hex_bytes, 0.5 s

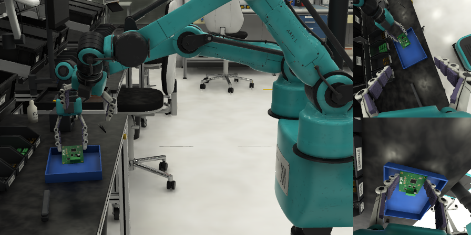R -356 602 1680, 5 99 -16, 98 -1 20, 69. L -255 412 1434, -18 80 57, 96 26 -7, 112. Camera 643, 0 29 96, 100 0 0

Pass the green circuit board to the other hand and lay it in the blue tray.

6CF82F54C8FE6FD8818679CF6129B47C26E373C4CB
